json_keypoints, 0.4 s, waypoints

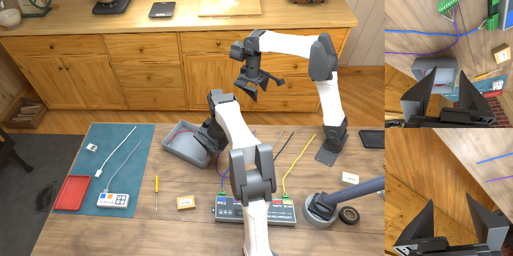R 398 -295 115, -4 -2 -100, 0 100 -2, 75. L 373 56 106, 28 9 -96, 5 99 11, 53. Camera 65 488 880, 45 -47 -76, -78 -63 -8
{"right": {"points": [402.4, -293.2, 235.3, 397.6, -342.9, 116.3, 397.8, -247.9, 114.5]}, "left": {"points": [339.9, 45.3, 221.1, 374.9, 92.6, 110.4, 371.1, 20.0, 102.3]}}

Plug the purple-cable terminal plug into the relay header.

{"right": {"points": [402.4, -293.1, 235.3, 397.7, -342.8, 116.3, 397.8, -247.8, 114.5]}, "left": {"points": [287.9, 37.6, 201.6, 298.4, 83.6, 84.7, 325.1, 11.1, 84.1]}}
